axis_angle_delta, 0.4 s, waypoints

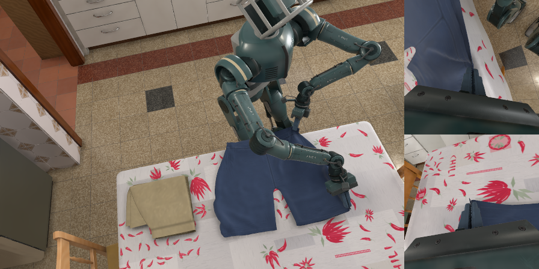R 693 -188 97, 68 -18 -71, -35 -93 -10, 3. L 292 -33 62, 21 -39 -90, -25 86 -43, 3. Base. Camera 711 -805 1404, -45 26 -85, 65 76 -11

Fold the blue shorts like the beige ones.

right position: -1.2 -1.6 3.1; rotation: 0.65 -0.76 0.02 0.3; gripper: 0.0
left position: -0.1 -0.2 1.0; rotation: -0.04 -0.44 -0.90 15.3; gripper: 0.6
base: 0.0 0.0 0.0
